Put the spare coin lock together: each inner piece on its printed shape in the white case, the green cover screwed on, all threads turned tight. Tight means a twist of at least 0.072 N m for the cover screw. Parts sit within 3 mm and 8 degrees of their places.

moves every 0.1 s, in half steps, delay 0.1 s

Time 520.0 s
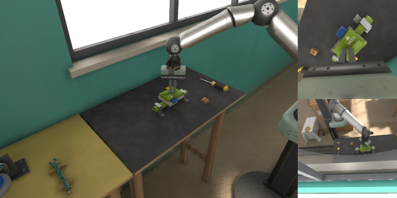C536 R526643464500600500402500522007e610552459

R499502498500610500500
R499502498500612500500
R499502498500612500500
R499502498500610500500e492492474
R499504498500610500500
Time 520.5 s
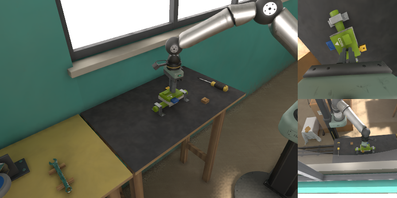C536 R526643464500600500471500596007e608548451

R500504500500610500500
R500504500500612500500
R500504500500612500500
R500504500500612500500e490498475
R500504500500610500500
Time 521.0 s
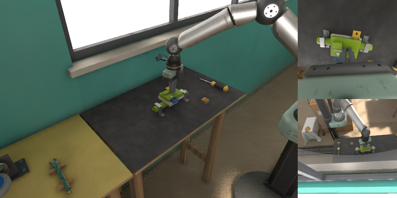C536 R526643464500600500569500573007e605546443

R500504500500610500500
R500504500500612500500
R500504500500612500500
R500504500500610500500e489502476
R500504500500610500500
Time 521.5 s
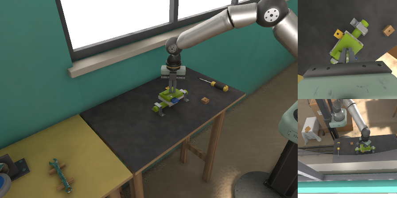C536 R526643464500600500597500476007e602545435

R500504500500612500500
R500504500500612500500
R500504500500610500500
R500504500501606497500e489506476
R500504500501588497500
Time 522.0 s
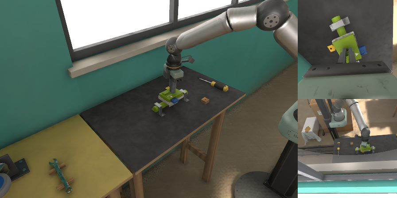C536 R526643464499600500528500404007e599546427

R500502500500564500500
R500502500500534500500
R500502500500510500500
hold
hold
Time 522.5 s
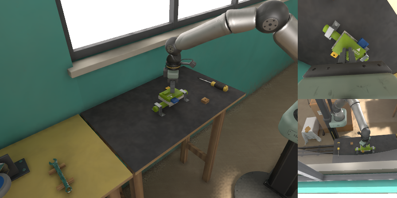C536 R526643464500600500488500401007e598547424

R500502500500500500510
R500502500500500500506
hold
hold
R500498500500486500500
R501492502500464500500
